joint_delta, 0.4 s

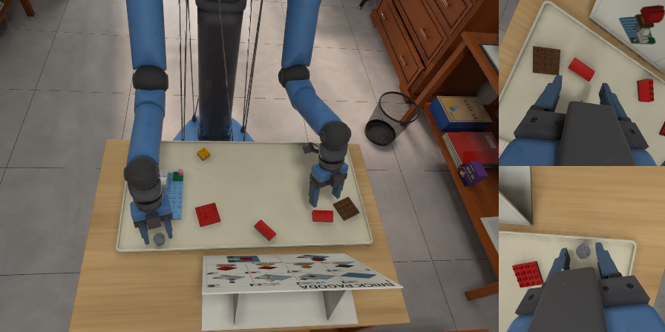R joints -1 25 76 4 -81 -12, 659 -188 56, 33 8 -94, 23 -97 0, 51. L joints 8 11 101 -3 -92 12, 569 297 87, 35 11 -93, 34 -94 2, 73. Torso joints 691. Base. Camera 986 -70 949, -52 14 -84, 8 99 12

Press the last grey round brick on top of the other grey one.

L598529431511553437500 B500500500
